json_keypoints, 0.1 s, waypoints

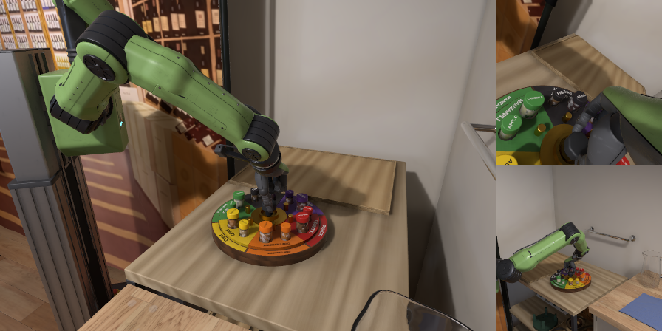R 505 -368 72, -1 0 -100, 55 84 0, 13, tips 2 27 123, 21 66 125, 6 45 70, -10 42 62. Base. Camera 340 -1008 444, 17 91 -38, 98 -19 -2
{"arm": {"points": [505.8, -368.0, 191.8, 496.1, -381.9, 71.9, 514.2, -354.1, 71.8], "thumb": [2.2, 27.2, 122.8], "index": [21.2, 66.1, 125.5], "middle": [6.3, 44.6, 69.7], "ring": [-10.0, 41.9, 62.0]}, "base": [0.0, 0.0, 0.000]}

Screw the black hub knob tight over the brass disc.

{"arm": {"points": [506.9, -370.2, 192.6, 501.8, -378.3, 72.6, 512.9, -361.6, 72.6], "thumb": [18.3, 38.2, 120.9], "index": [16.5, 55.3, 122.3], "middle": [6.3, 44.6, 68.9], "ring": [-9.9, 41.9, 61.2]}}
